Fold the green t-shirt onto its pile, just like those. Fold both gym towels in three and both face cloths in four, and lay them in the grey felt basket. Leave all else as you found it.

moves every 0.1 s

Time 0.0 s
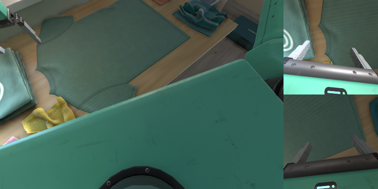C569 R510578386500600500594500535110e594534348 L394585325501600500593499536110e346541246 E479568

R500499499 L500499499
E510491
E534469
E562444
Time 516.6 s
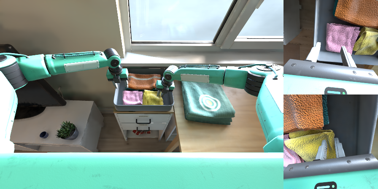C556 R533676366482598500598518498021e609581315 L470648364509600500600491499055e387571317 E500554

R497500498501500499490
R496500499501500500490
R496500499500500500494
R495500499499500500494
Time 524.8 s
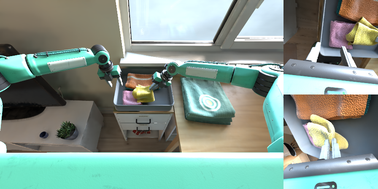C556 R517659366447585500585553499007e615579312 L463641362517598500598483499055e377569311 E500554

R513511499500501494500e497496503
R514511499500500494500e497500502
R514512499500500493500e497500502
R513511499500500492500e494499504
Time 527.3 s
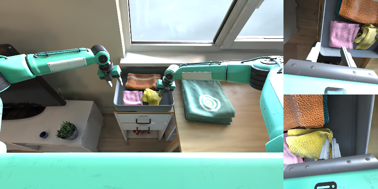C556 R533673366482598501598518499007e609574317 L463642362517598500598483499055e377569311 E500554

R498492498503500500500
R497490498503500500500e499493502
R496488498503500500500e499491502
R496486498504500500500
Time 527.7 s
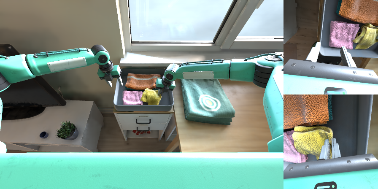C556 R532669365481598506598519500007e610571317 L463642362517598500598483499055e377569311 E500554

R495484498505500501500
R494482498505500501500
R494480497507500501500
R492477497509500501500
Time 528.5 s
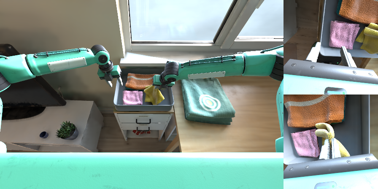C556 R525650364480592532598520504007e615561315 L463642362517598500598483499055e377569311 E500554

R490474497515500501500e503496498 Le502503501
R492479498514498501500e504498498
R493482500511491501500
R495485501507485500500
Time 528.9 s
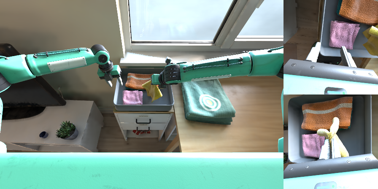C556 R521639364475583549597519517007e617558314 L463641362517598500598483499055e377569311 E500554

R496487501505483500500
R496488501505483500500
R497488502506483500500e503488497
R497489503506483500500e504486497
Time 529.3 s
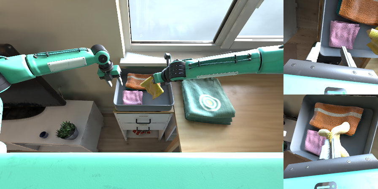C556 R519634365462579548589516543007e620554312 L463641362517598500598483499055e377570311 E500554

R497491503506483500500e502487498
R497492504506483500500
R497493504505483499500
R496494503505483499500
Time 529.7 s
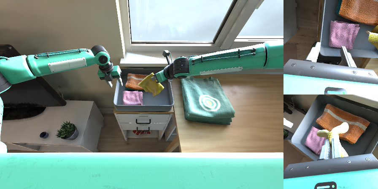C556 R518632367452576544577512563007e621548311 L463642362517598500598483499055e377570311 E500554

R495495503506483499500
R495496503506483499500e487480505
R495497503506482499500e485481506
R495498503505483499500e483483507
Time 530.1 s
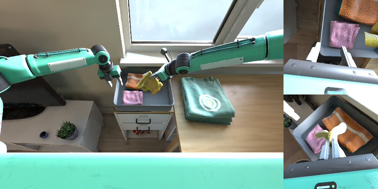C556 R516630369442573535555504583007e617540312 L463641362517598500598483499055e377570311 E500554

R495497504505484498500e490493505
R494497503506485498500e501513502
R494497502506484499500e513533498
R495499503506483499500
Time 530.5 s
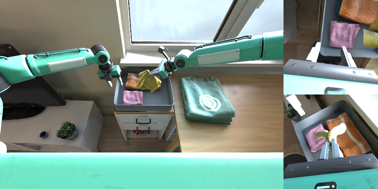C556 R514629372437572528537497593007e617543313 L463641362517598500598483499055e378569311 E500554

R495498504506483499500
R494498504506482499500
R494498504506482499500
R494498505506483499500
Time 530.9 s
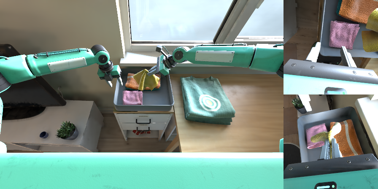C556 R511629374432572515509487599007e619558313 L463641362517598500598483499055e377569311 E500554

R493498505507483498500
R493498505507483498500e486514508
R493498505506483500500e487512507
R493499505506483501500e487516506
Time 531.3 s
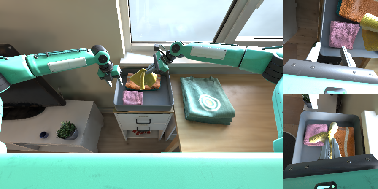C556 R508629377430572504483478596007e615564315 L463641362517598500598483499055e377569311 E500554

R493500504506483502500e486518506
R494499505506484503500
R493500504506484503500
R493500504505485502500
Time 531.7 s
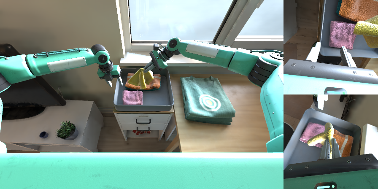C556 R505629380428569492461469587007e609571318 L463641362517598500598483499055e377569311 E500554

R494500504505486502500
R495500504505487502500
R495501502504488502500
R495501502503489502500
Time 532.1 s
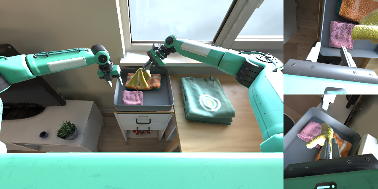C556 R502630382429568482446463576007e602575320 L463641362517598500598483499055e377569311 E500554

R496500503503491502500
R496500502503492502500e484502505
R497500501503493501500
R498499501503494501500
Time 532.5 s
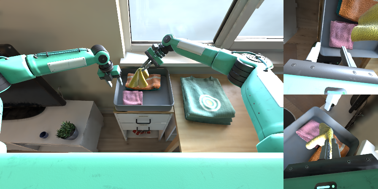C556 R501630383429567477440459569006e596577322 L463641362517598500598483499055e377569311 E500554

R498500500502495501500
R498500500501496500500
R499499500501497500500
R500499500501498501500
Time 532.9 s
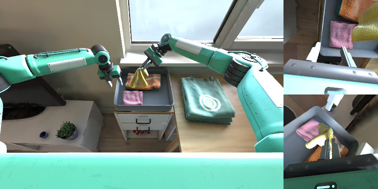C556 R500631384430567474436458564006e593577323 L463642362517598500598483499055e377569311 E500554

R500499498
hold
hold
hold
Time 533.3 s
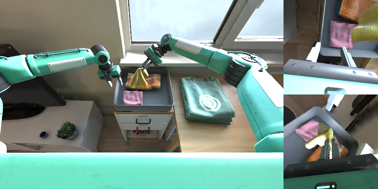C556 R500631384430567474436457563006e592578323 L463641362517598500598483499055e377569311 E500554

hold
hold
hold
hold
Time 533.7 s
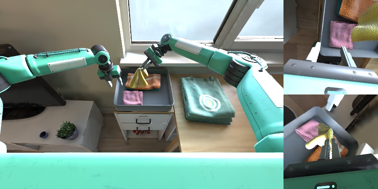C556 R500631384430567474436457563006e593578323 L463641362517598500598483499055e377569311 E500554

hold
hold
hold
hold
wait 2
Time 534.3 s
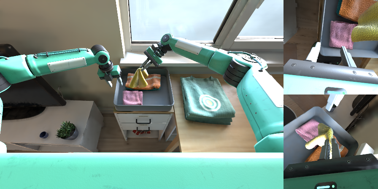C556 R500631384430567474436457563006e593578323 L463641362517598500598483499055e377569311 E500554

L500499498500501500500
R501497498500501499500
R501496497500502499500 L499498497501502500500
R502495496499503499500 L499496496501503500500
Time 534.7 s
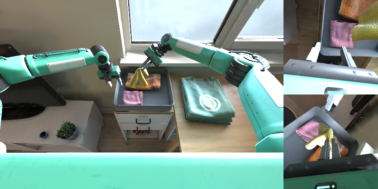C556 R500630383430567475437458565006e594577323 L462641361517598500598483496055e377569310 E500554

R502494495498506499500 L499496496501504501500
R502492494498507499500 L498496495501505501500
R503491493497508498500 L498495494500506501500
R503490492496510498500 L497494493501507501497
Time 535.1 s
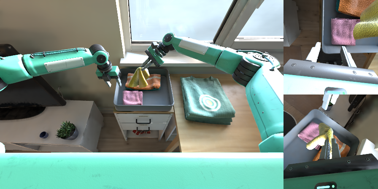C556 R501627381429568481444463574006e599575321 L461639359516599499598484488055e376568310 E500554

R503490491496511497500e514488496 L497493492501508501500
R504489490495512497500e515484496 L496493491501509501500
R503488488495514497500 L495492491501510501500e497495498
R503490486494516496500 L495492490501510501500e497493498
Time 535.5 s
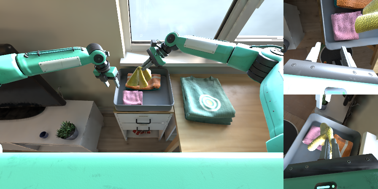C556 R502623377429570489457470585006e607568319 L460637356515599499596485475055e373566308 E500554

R503491486494516496500 L496492489502511501500e496495497
R503493485494516496500 L496493488502512501497e496496497
R502495484495517498500 L495493489501511501500
R502496484496518500500 L495493488501511502500
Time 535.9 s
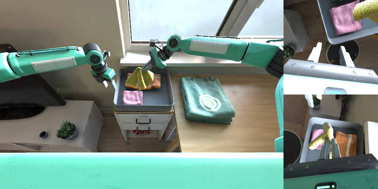C556 R503620370431573503482480596006e614559316 L457633351513599499590488457049e371564306 E500554

R502497483496518500500 L496493488502512502500
R502497482496518500500 L496494488502512501500
R501498481496519500500 L496495488501511501500
R501498481497519500500e496461498 L496495488501511501497
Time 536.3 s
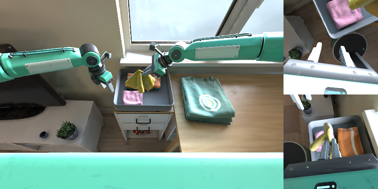C556 R503619364433573516506484599006e617547313 L455631347511599499582490443049e368562304 E500554

R501498481497517501500e491459499 L496496489501511501500
R501499481497516501500e497479498 L496497489502510501500
R501499480496517500500e504505498 L497497488502510502500
R501499480496518501500 L498497488501511502500
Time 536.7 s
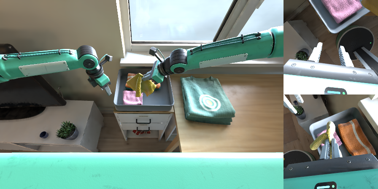C556 R504619355438573529531489594006e617538312 L454630342509600500571493430046e366561302 E500554

R502498480497519501500 L498498488500512501500
R501498480498519501500 L497499487500512501500
R500498480498519501500 L497499486501512502500
R500499481497519501500 L497498487501511502497
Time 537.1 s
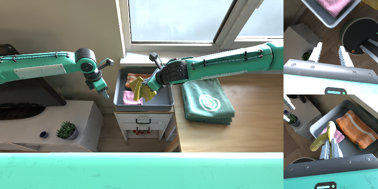C556 R504618346448574542556493582006e620549312 L452630337507600500557496418046e364561300 E500554

R500499481498518501500 L497498487500511501500
R500499481499518501500 L497499487500512501497
R500500481499519501500e485515511 L497499486500512501500
R500500481499519502500e481512511 L497498486501512501500
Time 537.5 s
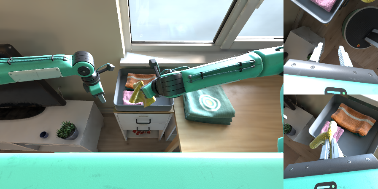C556 R503618337462575555579496561006e615556315 L451629331505600499539497408043e362560298 E500554

R500499481500518501500 L498498486501511502500e497495498
R499499481500518501500 L498498486500511502500
R499500481499518501500 L498499486500512501500
R500501481499518501500 L498499487500511501500
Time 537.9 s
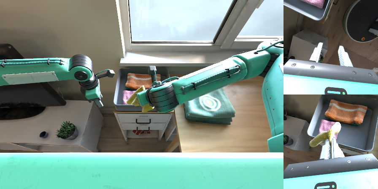C556 R503618330475574562592498540005e605561321 L450629326503600499524498403043e361559297 E500554

R500500483500517501500 L498499487501510501500
R500499485500515500500 L499499488501510501500
R500499486500514500500 L500499489500509501500
R500500487500512501500e476510505 L500499490500507501500
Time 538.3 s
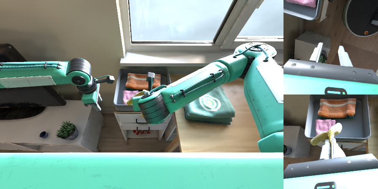C556 R503618324489575566599499517005e592567326 L449629321502600499509499400043e360559296 E500554

R500500489500510501500e478503504 L500499491500506501500
R500500490500509500500e481498505 L500499492500505501500
R500500492500507500500e484495504 L500499494500505501500
R500500494500506500500e489494504 L500499495500504501500
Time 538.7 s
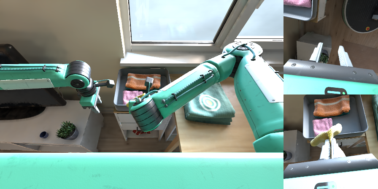C556 R502619320498574567600500503005e584568328 L448629318500600499500499400043e360559295 E500554

R501499495500505500500e491493503 L501499496
Re495491502 L501499497501501500500
R501500498500501500500
hold
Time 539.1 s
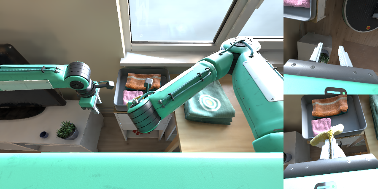C556 R502619319501575567600500499005e580565329 L448629317500600500498500400043e360559295 E500554

hold
hold
hold
hold
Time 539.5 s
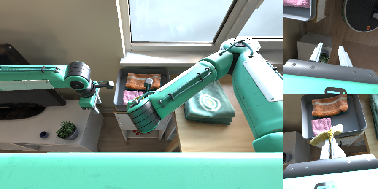C556 R502619319501575567600500499005e580565329 L448629317500600500499500400043e359559295 E500554

hold
R502499499 L502499499
hold
hold
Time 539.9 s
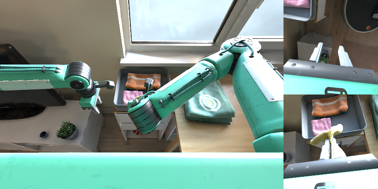C556 R502619319501575567600500499005e581565329 L449629317500600500499500400043e360559295 E500554

hold
hold
B500499500
B497495500
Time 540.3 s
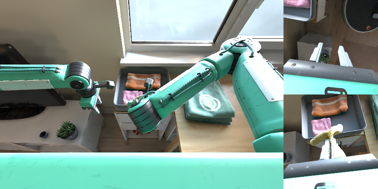C556 R502619319501575567600500499005e581565329 L449629317500600500499500400043e360559295 E500554

L501499499 B494487500
B490479500
B486471499
B482464499
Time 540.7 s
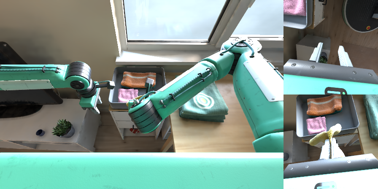C556 R503619318501575567600499499005e582565328 L449629316501600500499500400043e361559295 E500554

B479458499
B477452499
B475448499
B473444499
